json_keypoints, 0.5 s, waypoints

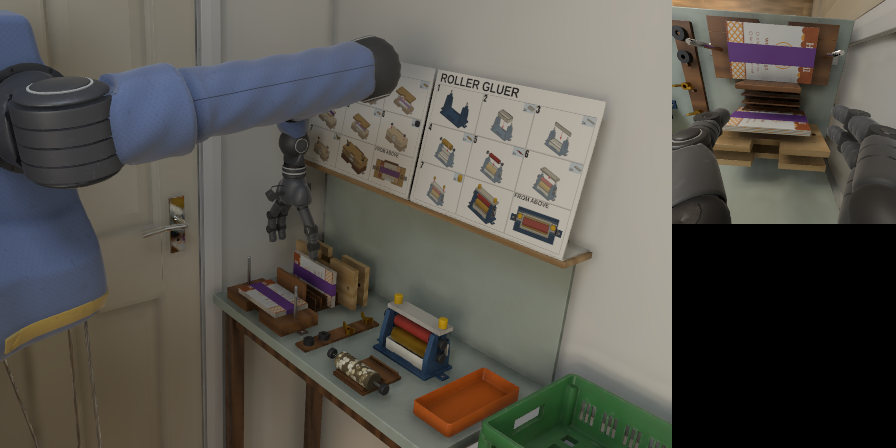R 827 16 161, 1 -2 -100, 20 98 -2, 134, tips 0 -84 177, 15 73 178, -15 73 178. Base. Camera -421 -1088 837, 74 57 -35, 63 -78 5
{"arm": {"points": [825.4, 18.4, 280.6, 810.9, -59.8, 162.2, 842.5, 91.0, 159.0], "thumb": [0.0, -84.0, 177.0], "index": [15.2, 72.6, 178.0], "middle": [-15.2, 72.6, 178.2]}, "base": [0.0, 0.0, 0.000]}

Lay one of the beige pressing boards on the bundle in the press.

{"arm": {"points": [888.0, 57.5, 276.8, 895.5, -21.5, 164.0, 923.4, 111.1, 154.8], "thumb": [0.0, -75.8, 177.1], "index": [15.2, 66.2, 178.0], "middle": [-15.2, 65.4, 178.2]}, "base": [0.0, -0.1, -0.001]}
